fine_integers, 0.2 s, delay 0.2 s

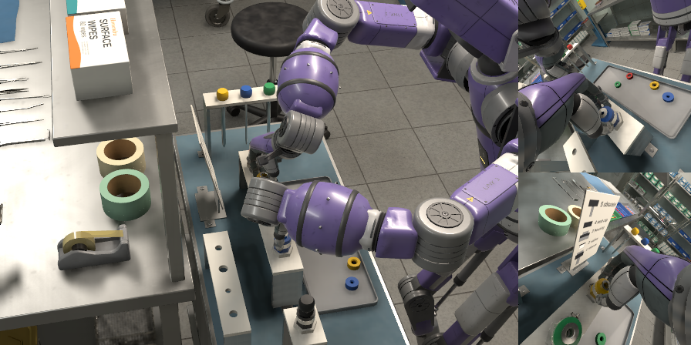R 522 -19 149, 0 -1 -100, 31 -95 0, 25, tips 13 27 124, 24 66 125, 6 66 125, -11 43 56. L 520 150 148, -1 0 -100, 39 92 -1, 24, tips 13 -26 124, 24 -65 125, 5 -64 124, -10 -43 56. Base. Camera 773 1155 1268, -15 -72 -68, -98 19 1
52171,-1893,14880,30964,5002,-59,2455,1322,2665,12385,2404,6622,12506,597,6617,12529,-1056,4343,5553,52042,14995,14826,-6286,-30736,75,2391,1296,-2585,12354,2427,-6503,12520,534,-6449,12432,-1046,-4310,5567,0,0,0

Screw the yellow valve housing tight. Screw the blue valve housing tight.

52199,-1896,14957,30994,4881,-44,989,2456,5264,11480,2188,5414,12123,538,5229,11954,-1054,4347,5546,51938,14941,14838,-9274,-29989,43,782,901,-4973,11506,2184,-5325,12137,576,-5583,12051,-1042,-4230,5594,2,-1,0
